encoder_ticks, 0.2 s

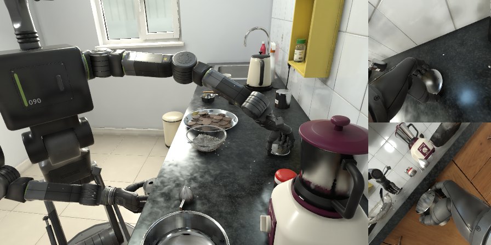R joints 13 2 -61 75 -124 -10 -136, 364 221 853, 3 100 -9, 100 -3 0, 68, tips 15 6 124, 21 88 125, 4 89 125, -13 90 122, -28 89 109. L joints 84 51 -114 40 -111 55 -100, 547 658 925, 1 2 -100, -27 -96 -2, 72, tips 15 -2 124, 22 -89 125, 4 -89 125, -13 -82 121, -28 -84 109. Torso joints 370. Camera 980 -40 1410, -76 50 -42, 57 82 -6
2191,2073,1359,2896,633,1938,503,68,15,6,124,21,88,125,4,89,125,-13,90,122,-28,89,109,3007,2627,751,2499,791,2679,913,72,15,-2,124,22,-89,125,4,-89,125,-13,-82,121,-28,-84,109,370

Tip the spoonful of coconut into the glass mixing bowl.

2191,2073,1359,2897,633,1938,503,53,16,28,123,20,76,125,4,83,124,-13,87,122,-28,90,109,3008,2627,750,2500,790,2679,915,57,16,-34,122,21,-71,124,4,-80,125,-13,-79,121,-28,-84,109,370
